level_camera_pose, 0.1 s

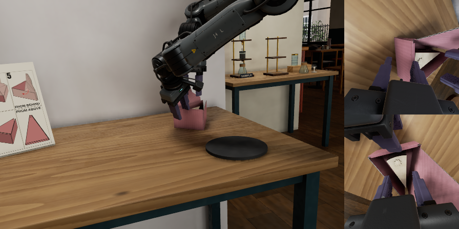R 61 183 1045, -3 100 -3, -85 -1 53, 43. L 18 234 976, 18 83 52, 61 -51 61, 40. Base. Camera 306, -1 24 97, 100 6 0
R515546511497600497415499553043 L504558494518583552561449561040 B500500500

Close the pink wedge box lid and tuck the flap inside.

R516550510499600499414500550043 L505559494517584552561449561039
